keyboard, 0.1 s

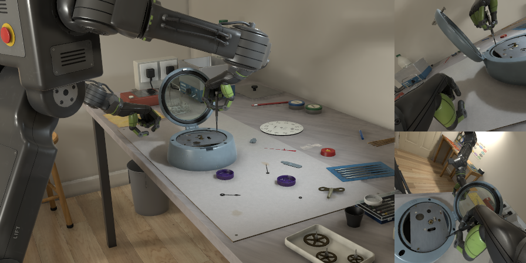R 39 430 1410, -8 100 5, -86 -10 51, 0, tips 18 36 106, 19 54 108, 7 45 62, -10 43 56, -22 42 50. L -171 528 1507, 37 93 -1, -79 31 -53, 3, tips 17 -34 107, 18 -60 107, 6 -43 74, -10 -40 66, -21 -39 59. Base. Camera 554, -1 33 94, 100 4 0

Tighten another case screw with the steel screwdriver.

R> q12
